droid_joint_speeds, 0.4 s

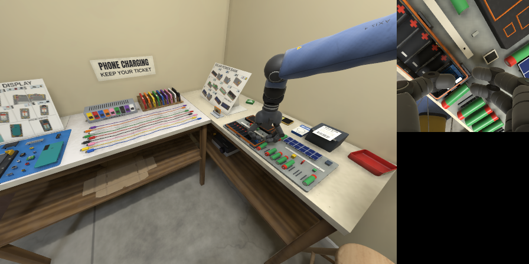R joints 126 18 -126 104 -65 25 -111, 750 -75 27, 2 -10 -99, 19 -98 10, 24, tips 0 -23 156, 15 24 160, -15 23 160. Torso joints 445. Camera 135 30 476, 74 31 -60, 38 -92 0

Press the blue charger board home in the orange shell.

[-0.02, 0.00, 0.00, 0.00, 0.01, -0.02, 0.00, 0.82, 0.000, -0.004, 0.005, 0.000, 0.000, 0.000, 0.000, 0.000, 0.000, -0.001]
